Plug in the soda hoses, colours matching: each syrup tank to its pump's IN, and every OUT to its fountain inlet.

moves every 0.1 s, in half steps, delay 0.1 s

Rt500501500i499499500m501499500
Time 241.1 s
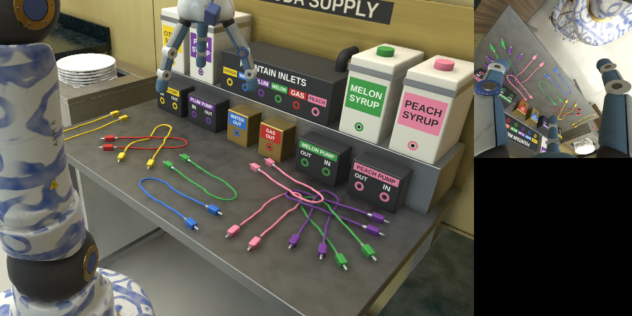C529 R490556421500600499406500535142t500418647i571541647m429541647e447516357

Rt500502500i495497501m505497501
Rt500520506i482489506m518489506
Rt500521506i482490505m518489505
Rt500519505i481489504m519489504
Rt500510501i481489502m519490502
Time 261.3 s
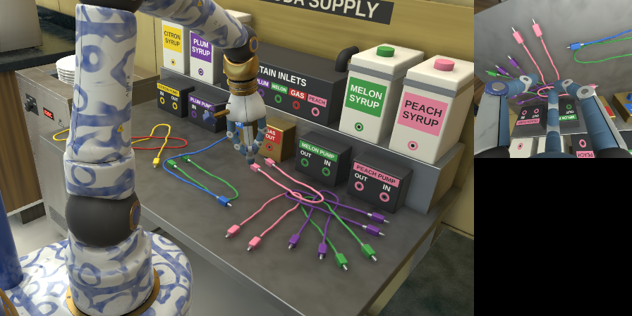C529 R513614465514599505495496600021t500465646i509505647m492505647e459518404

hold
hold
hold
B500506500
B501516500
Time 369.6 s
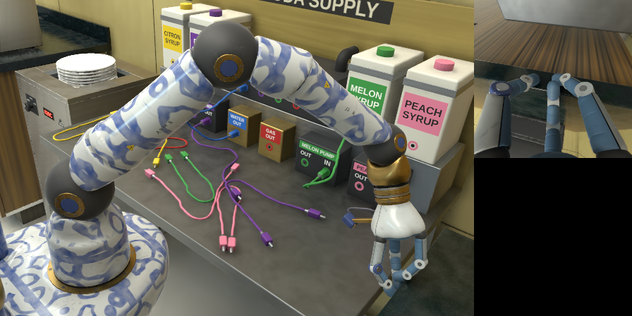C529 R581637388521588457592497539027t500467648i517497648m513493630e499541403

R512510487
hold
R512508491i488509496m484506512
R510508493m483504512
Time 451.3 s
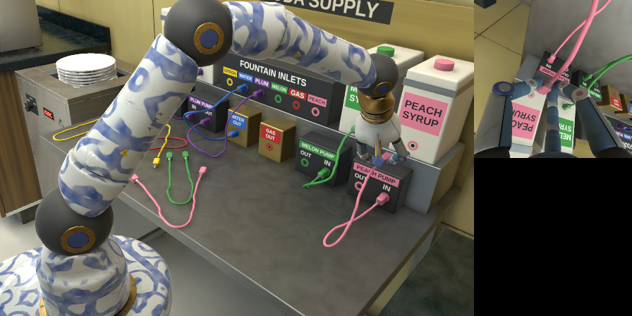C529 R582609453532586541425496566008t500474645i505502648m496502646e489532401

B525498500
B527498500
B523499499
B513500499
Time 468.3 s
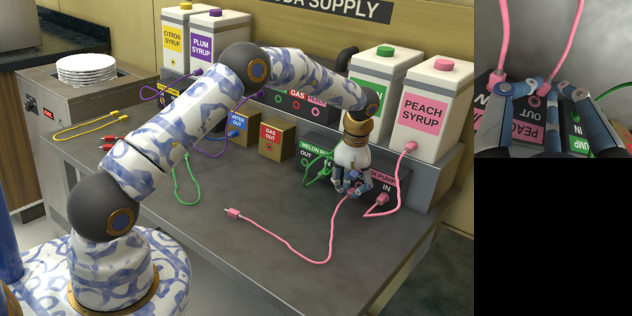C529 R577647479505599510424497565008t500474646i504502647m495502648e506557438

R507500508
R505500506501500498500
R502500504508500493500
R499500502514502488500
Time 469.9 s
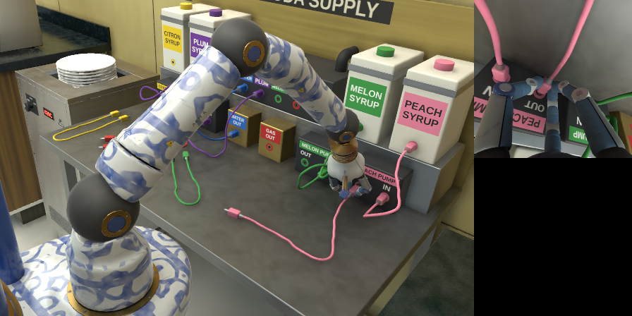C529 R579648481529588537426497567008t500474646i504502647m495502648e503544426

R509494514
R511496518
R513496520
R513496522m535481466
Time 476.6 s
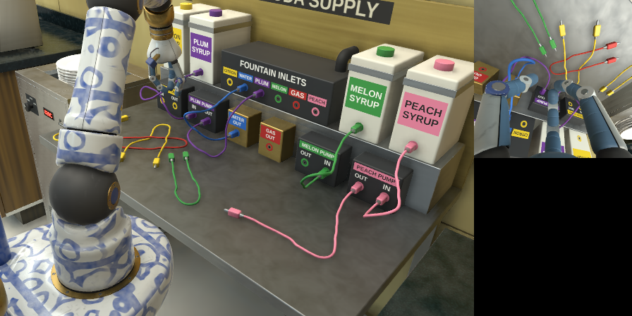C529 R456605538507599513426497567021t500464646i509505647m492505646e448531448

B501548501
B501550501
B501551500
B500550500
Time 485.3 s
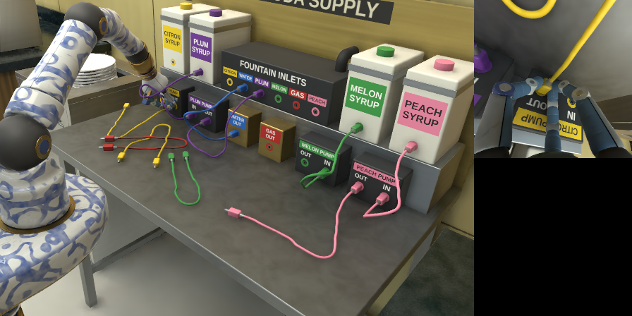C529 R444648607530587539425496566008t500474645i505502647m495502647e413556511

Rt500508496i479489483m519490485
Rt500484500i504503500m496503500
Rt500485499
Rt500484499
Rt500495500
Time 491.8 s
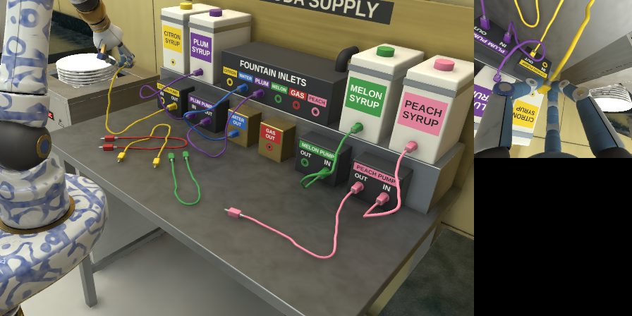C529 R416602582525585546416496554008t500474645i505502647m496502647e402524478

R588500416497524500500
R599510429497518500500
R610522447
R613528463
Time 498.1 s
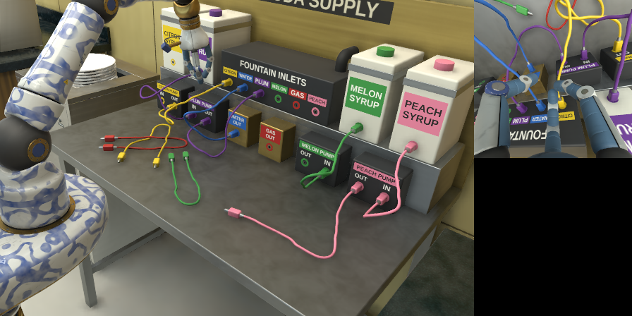C529 R477605566518598504503495600021t500464646i508505646m491505646e426540492

R471510456484574505500
R472512457483574502500
R471512456481574498500
R470514457481572496500
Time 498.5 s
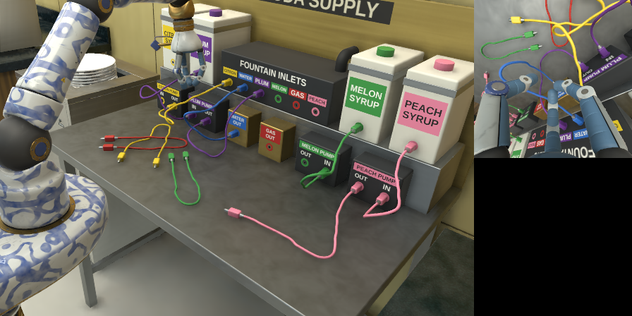C529 R470607556513598485554506584021t500464646i508505646m491505646e422541495

R471514456480570490500
R471516453480570487500
R467518450479570484500
R467522448479566482500
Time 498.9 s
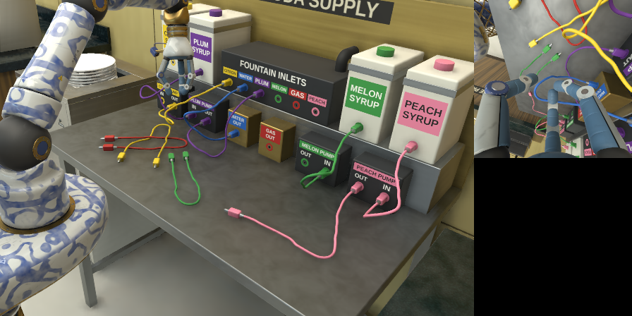C529 R463610546507594465590509543021t500464646i508505646m491505646e418541497

R465528444478562479500
R462540434482550481500
R460554430485536486500
R472578441492520491500e477492498
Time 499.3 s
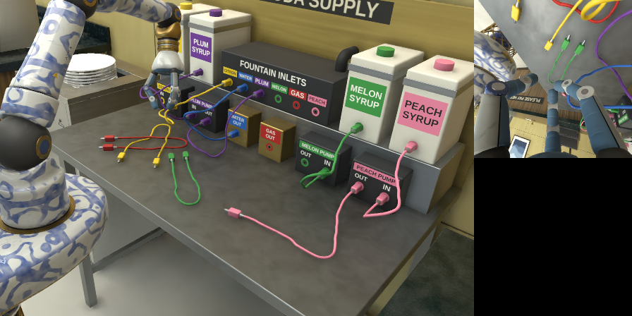C529 R455618532503587451600498503021t500464646i508505646m491505646e413540497

R486598459e489508512
R497600480
R502586497
R505560504
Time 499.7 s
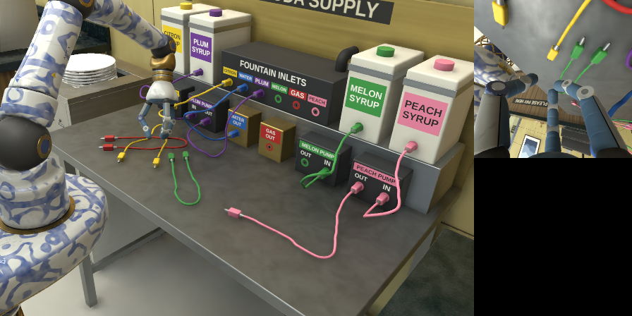C529 R453637524502585448600496497021t500464646i508505646m491505646e410541499

R503536502
R500514500502500501500
R500504500
hold
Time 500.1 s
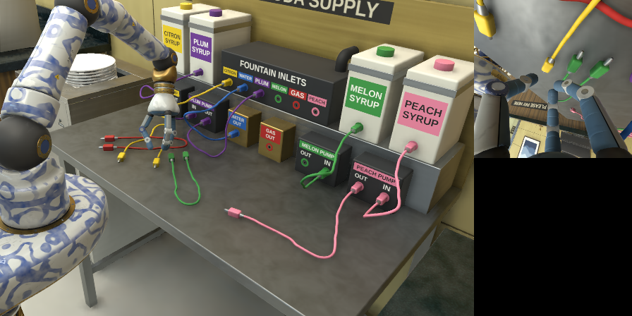C529 R453644525502585448600496497021t500464646i508505646m491505646e412545503

hold
R497508500503494500500
R494518501504488501500
R493528500507482500500
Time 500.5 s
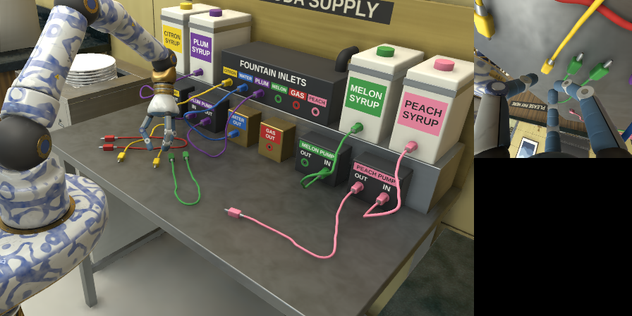C529 R453646525503586449600496500021t500464646i508505646m491505646e412545503

R493532500509478502500
R494532501509482502500
R497530500504488501500
R498526499503494500500
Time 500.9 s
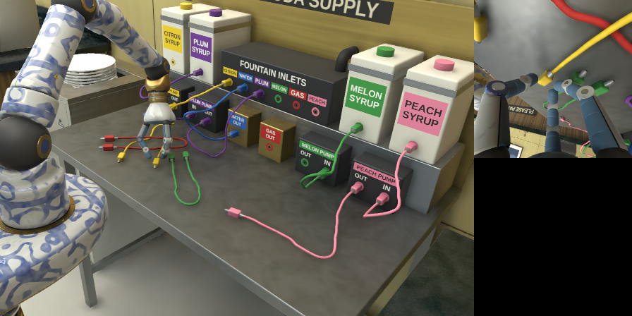C529 R452653525509589455599497513021t500464646i508505646m491505646e410544502

R500518500
hold
hold
Ri501501501
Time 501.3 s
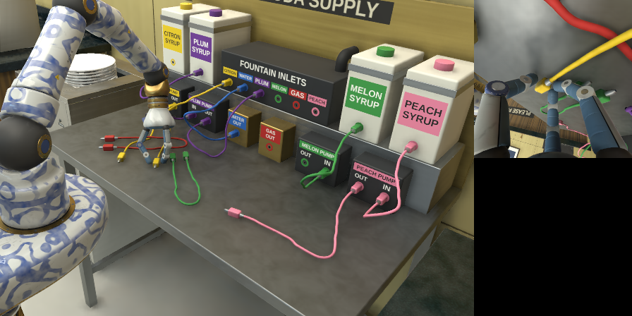C529 R452656525510589456599497515021t500464646i508505646m491505646e411545503

Ri502501502
Rt500503500i499499500m502499500
R498498499t500505500i496498500m504498500
R497496498i496497500
Rt500505500i496498500m504498500
Rt500505500
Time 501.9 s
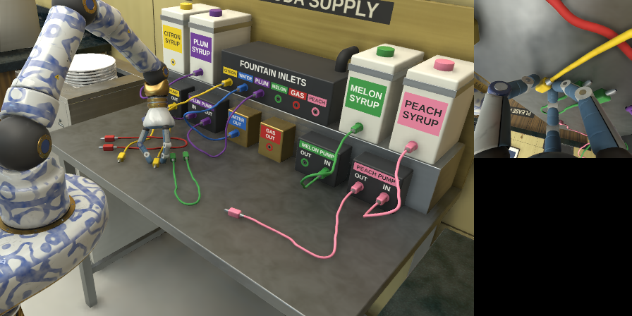C529 R451655525510589456599497515016t500468646i507504647m493504647e410545503

Rt500505500
Rt500505498i490495494m509495494
Rt500515493i477487483m522488483
R500498500t500525488i467481470m532482471
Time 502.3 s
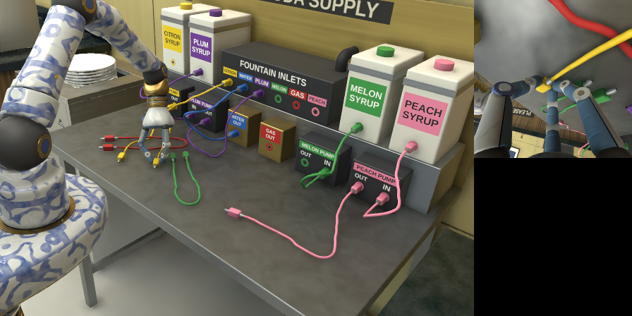C529 R451655525510589456599497515012t500472647i506503648m494503648e410545503

R500492500t500527486i466481467m533482468
R500484500m533483469
R501476498i466482468m533483469
R501474498t500526487
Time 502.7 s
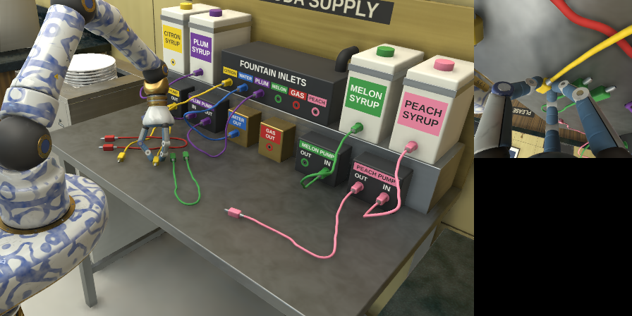C529 R451653525510589456599497515008t500474645i505502647m495501646e410544502

R500484500
R500494500
hold
hold
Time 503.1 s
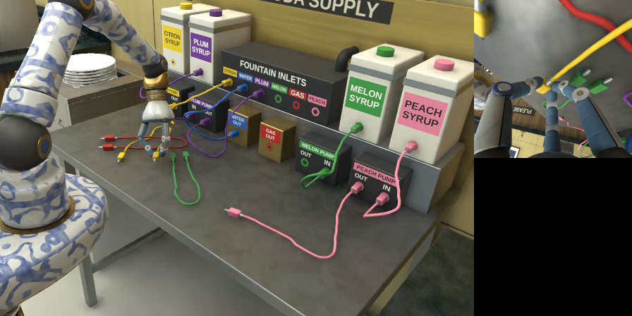C529 R451650525510589456599497515008t500474645i505502647m495501646e410542501

R494472501497496500500
R486442505497490500500
R472416511498478499500
R460402517497466498500
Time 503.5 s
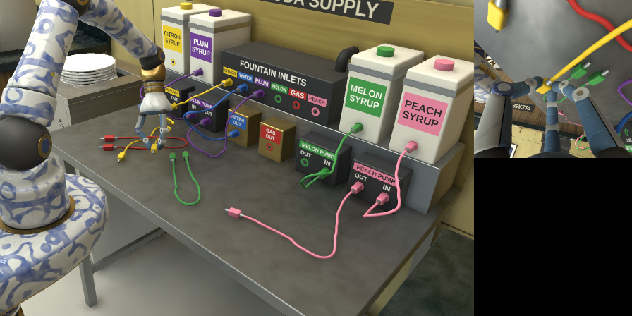C529 R449642525512589455598497520008t500474645i505502647m495501646e408539498

R447402527497454498500
R441412535496446499500
R439428544496442499500
R440444550497440498500
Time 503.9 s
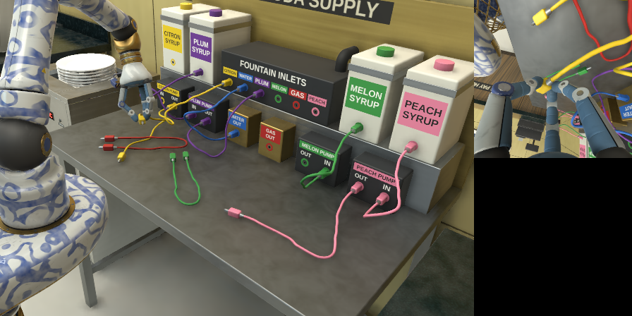C529 R439622532528588461585497553008t500474645i505502647m495501646e400531488

R440454553498438496500
R442456554498438496500
R442458554498438499500
R443462552498440499500
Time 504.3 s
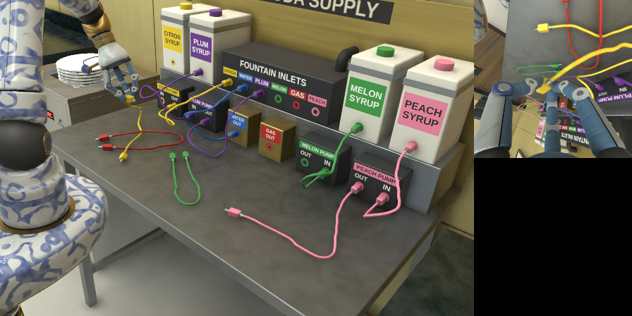C529 R426612544545586476552496585008t500474645i504502647m495501646e394528484

R440470553500440497500
R436482555501438498500
R432494557500438500500
R431504555500438500500
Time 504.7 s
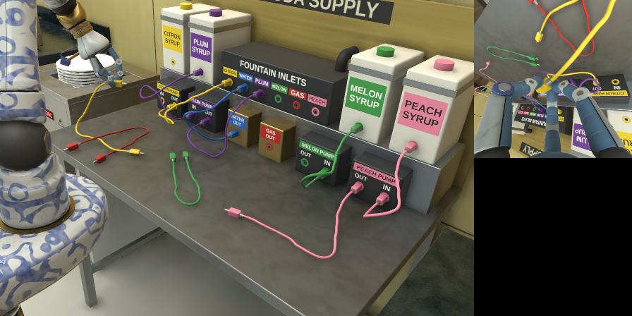C529 R413607557551586498509497600008t500474645i505502647m495501646e390526481

R431510555502438501500
R431512555502440501500
R435526559503440500500
R443546559503440500500
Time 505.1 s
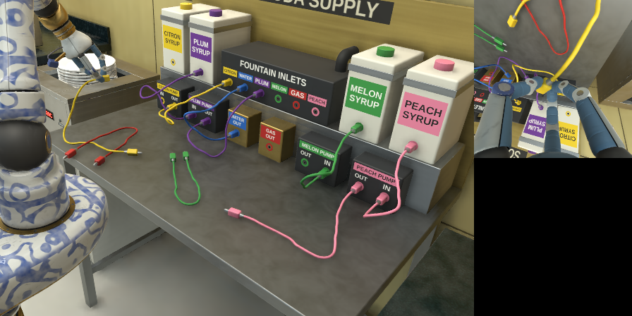C529 R398609570547586521464497593008t500474645i505502647m495501646e387527482

R458572556502444501500
R476590555502452501500
R498598559502464501500
R522594564502474501500
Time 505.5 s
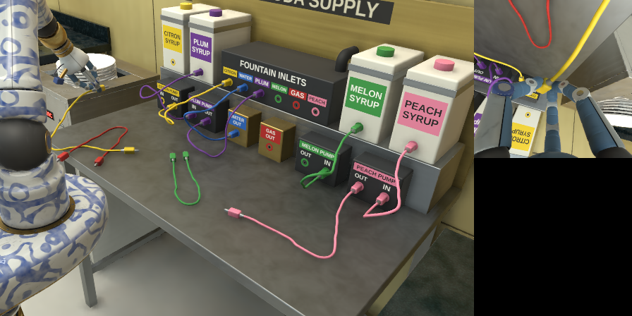C529 R390625583536586537432497573008t500474645i505502647m495501646e386531489

R544582571502486501500
R561570571
R572558567
R579548562
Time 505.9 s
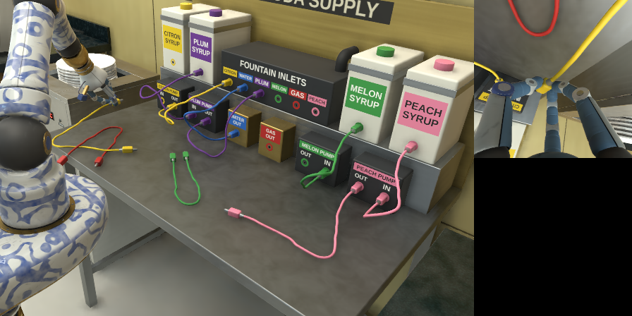C529 R399642597532586540425497566008t500474645i505502647m495501646e390543503

R577536551
R573524540
R567514528
R560510517
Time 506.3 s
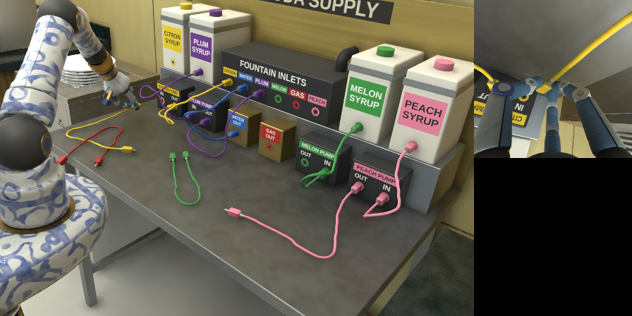C529 R414649608532586540425496567008t500474645i505502647m495501646e398553511

R551506509
R543502502500500500500
R527498500
hold
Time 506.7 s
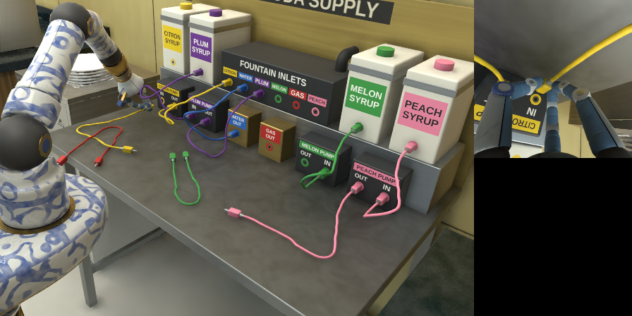C529 R424650609532586540425496567008t500474645i505502647m495501646e404557513

hold
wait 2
R500496503499498502500
R501492506498494503500
R501492508495490504500
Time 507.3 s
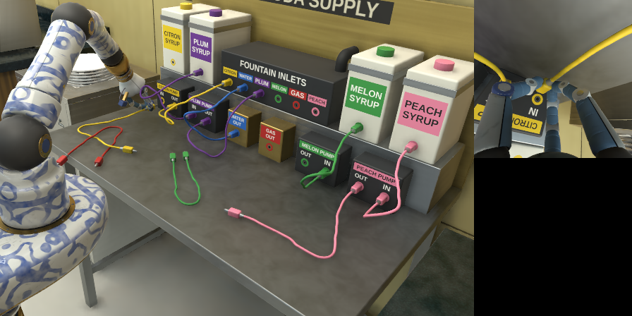C529 R425650610531586540425496566008t500474645i505502647m495501646e405557513

R503490510494488505500
R504492511492488507500
R507492510495490506500
R510494513498494503500
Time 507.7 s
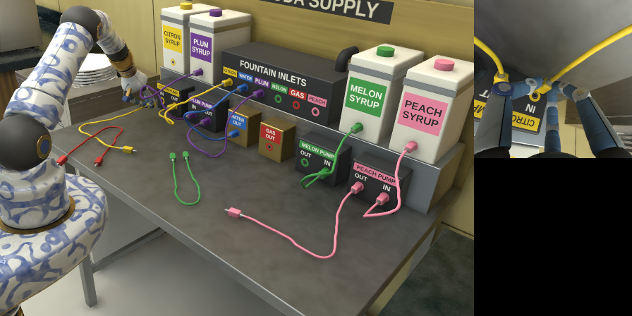C529 R425648612525589539420496560008t500474645i505502647m495501646e410559513

R514498515
R514500515
R512498514
R512498511
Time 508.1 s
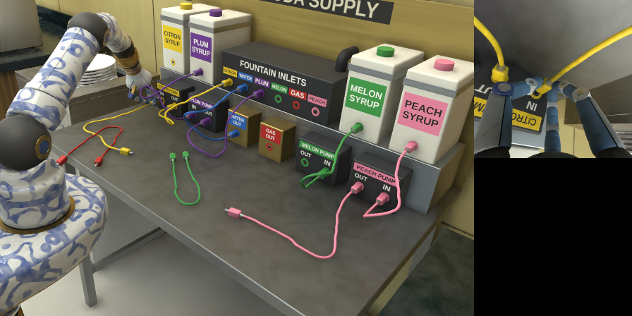C529 R427648615523590538419496558008t500474645i505502647m495501646e413562515

R512500511
R512500511
R515498514
R520500517
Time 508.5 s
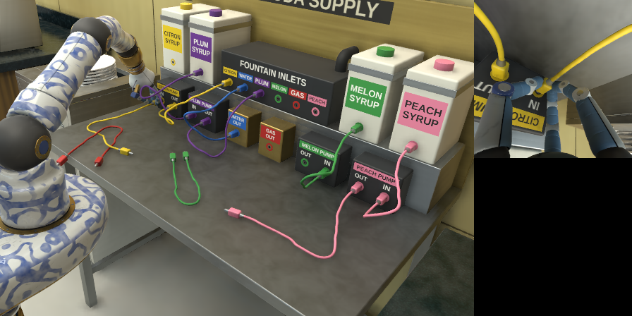C529 R429648617522590538419496558008t500474645i505502647m495501646e414566516

R523502520
R523498520
R521502516
R518500513i465481467
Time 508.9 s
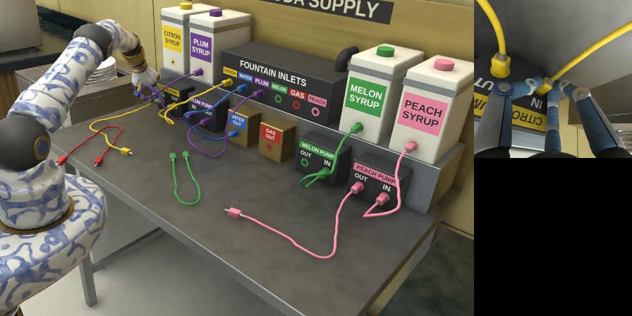C529 R431648619522590537419496558008t500474645i506502647m497501646e414570518

R516500512
R508500506
R500500500
R500500497
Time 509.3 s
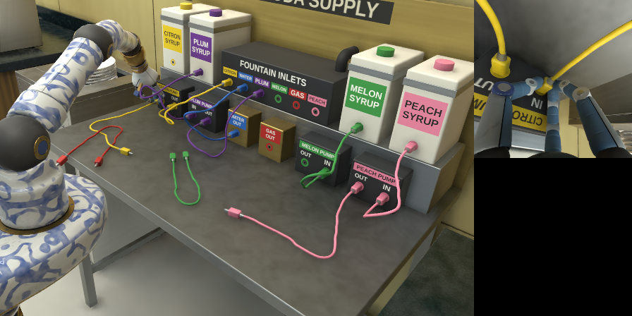C529 R431647619522590537419496559008t500474645i506502647m497502646e414569518

hold
hold
Rt500507496i480489484m517491486
Rt500484500i503503500m495503501
Rt500485499
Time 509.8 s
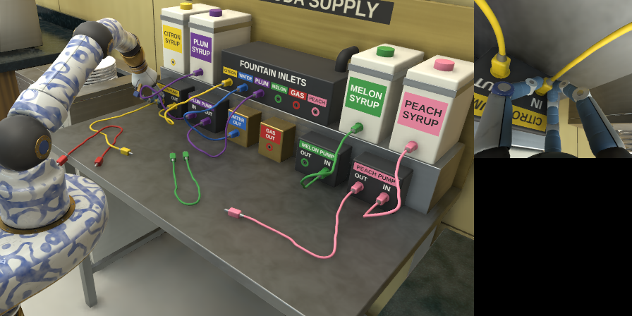C529 R431648619523590538419496558008t500474645i505502647m496502646e414568517

Rt500484499
Rt500495501
Rt500504502i502500500m499501500
Rt500508501i503499499
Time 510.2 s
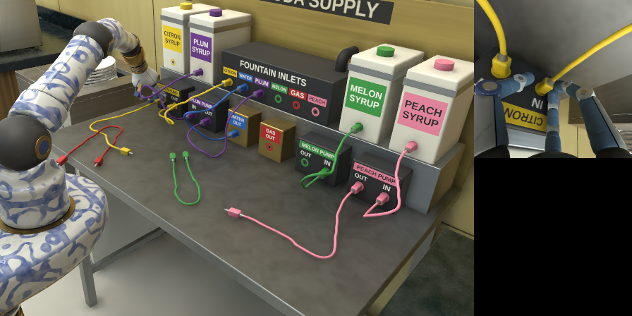C529 R431648619523590538419496558025t500458644i508505647m492505647e414568517

R500498500i503499499
Ri503498499
hold
Ri500498501
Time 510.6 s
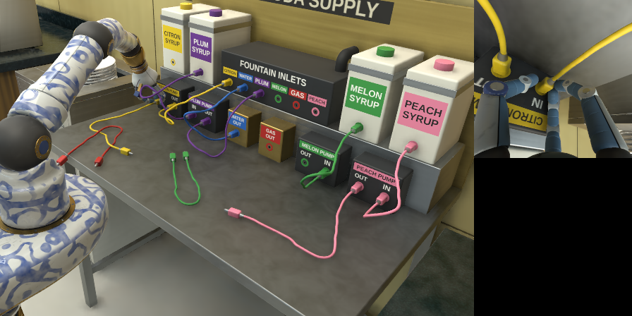C529 R431647619523590538419496558022t500465645i510505646m491505647e414568517

Ri498498501
R498496499t500501501i495498501
R490482500i495499501
R477466498499504502500i494499500
R448464486498516509500i498501499
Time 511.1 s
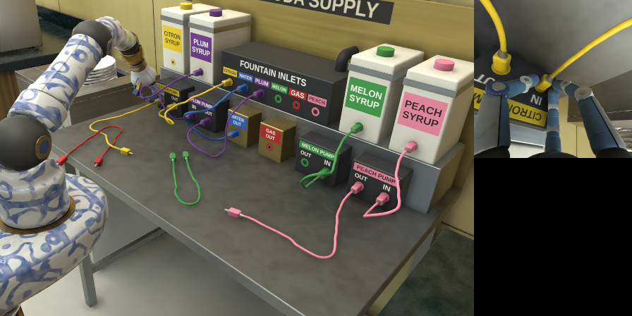C529 R430645619523590538419496558019t500466646i507504648m491505647e414567517

R425470473496532515500t500499500i501501499
R421474455494546521500t500498500i503501499
R430480437493554522500
R444480425492560521500
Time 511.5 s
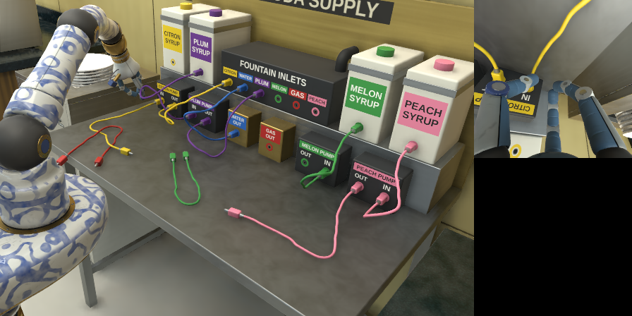C529 R415639612521593530438489578020t500465646i507504647m491506647e407560515

R455480421489562522500
R463480417490564520500m501499500
R469478414490566517500
R470476410488564513500
